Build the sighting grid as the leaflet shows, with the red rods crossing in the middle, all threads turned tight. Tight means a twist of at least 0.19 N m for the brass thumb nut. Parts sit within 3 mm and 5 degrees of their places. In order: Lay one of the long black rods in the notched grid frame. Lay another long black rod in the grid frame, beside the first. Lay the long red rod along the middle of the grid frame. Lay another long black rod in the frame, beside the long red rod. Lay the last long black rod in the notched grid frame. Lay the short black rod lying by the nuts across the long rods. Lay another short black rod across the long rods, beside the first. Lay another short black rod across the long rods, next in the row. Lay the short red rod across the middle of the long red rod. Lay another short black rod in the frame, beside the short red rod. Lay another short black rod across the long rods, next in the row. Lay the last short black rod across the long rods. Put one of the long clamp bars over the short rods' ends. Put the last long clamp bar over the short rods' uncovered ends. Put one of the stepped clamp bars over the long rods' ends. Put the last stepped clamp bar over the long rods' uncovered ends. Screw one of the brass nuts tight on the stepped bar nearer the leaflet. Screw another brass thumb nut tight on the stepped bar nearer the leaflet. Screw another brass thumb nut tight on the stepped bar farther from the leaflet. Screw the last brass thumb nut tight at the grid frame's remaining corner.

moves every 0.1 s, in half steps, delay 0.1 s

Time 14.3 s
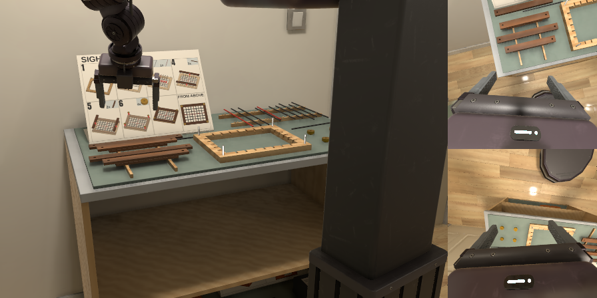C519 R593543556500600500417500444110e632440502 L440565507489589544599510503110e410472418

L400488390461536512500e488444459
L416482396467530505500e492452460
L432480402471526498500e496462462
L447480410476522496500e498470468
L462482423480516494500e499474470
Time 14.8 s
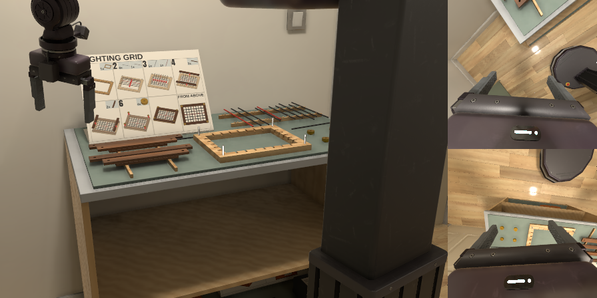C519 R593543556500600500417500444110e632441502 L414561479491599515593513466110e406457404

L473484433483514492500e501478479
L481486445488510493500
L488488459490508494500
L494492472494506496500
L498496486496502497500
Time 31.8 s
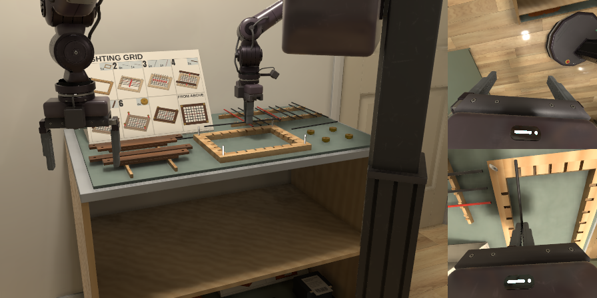C519 R519603610500600500538500407004e580491624 L432580454500600500599500512110e470476400

hold
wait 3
R503500501
hold
R502498499
hold
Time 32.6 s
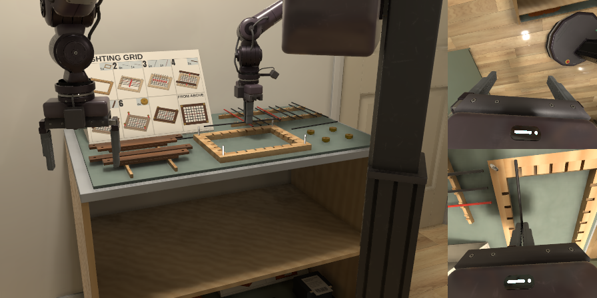C519 R519603610500600500538500407004e580491624 L432580454500600500599500512110e470476400

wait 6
R501510497
R499520494501500502500
R500528491
R500532491499500503500
R502528495
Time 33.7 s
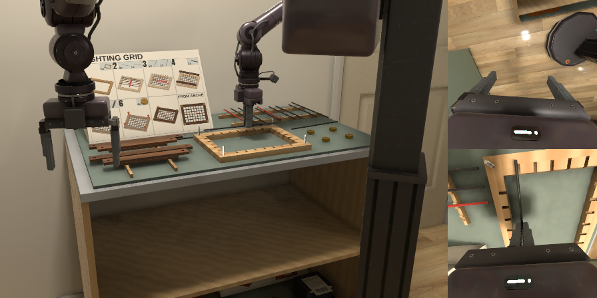C519 R519607609499600500537500407004e578492624 L432580454500600500599500512110e470476400

R502520499499500503500
R504512500
R504508500
R504508500501500497500
R502508499503500496500
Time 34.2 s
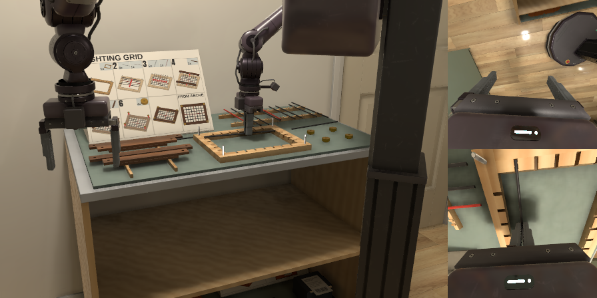C519 R519612609498600499538500407004e576494624 L432580454500600500599500512110e470476400

R501508497
R502508499501500497515
hold
R502500499
hold
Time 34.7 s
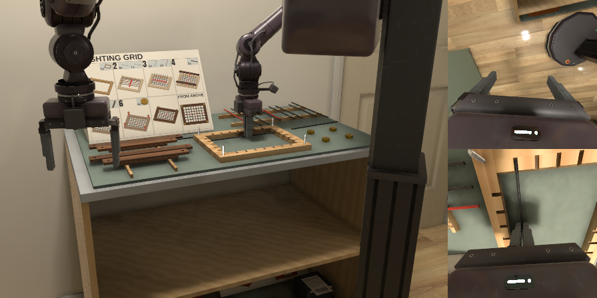C519 R519614609500600500538500407004e573495624 L432581454500600500599500512110e470476400

hold
hold
hold
hold
R502486499
R502470499
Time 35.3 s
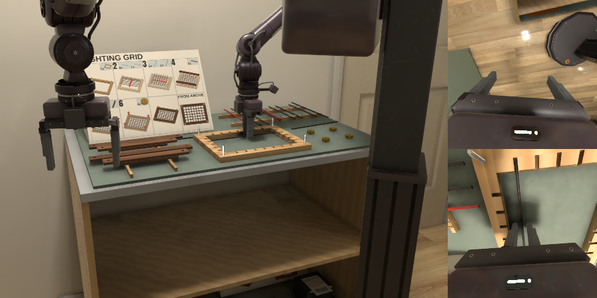C519 R519614609500600500538500407019e573495624 L432581454500600500599500512110e470476400

R502448499
R504432503500504500500
R505436520500516500500
R507450539500532500500
R512472563500554500500
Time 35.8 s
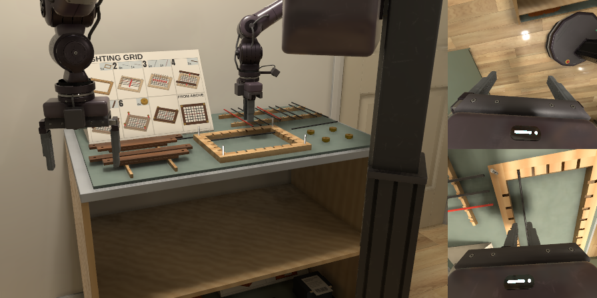C519 R520600612500600500529500404019e581491623 L432580453500600500599500512110e470476400

R515490584500570500500
R518500595500578500500
R518500600500584500500
R518498600500586500500
R518498600500584500500
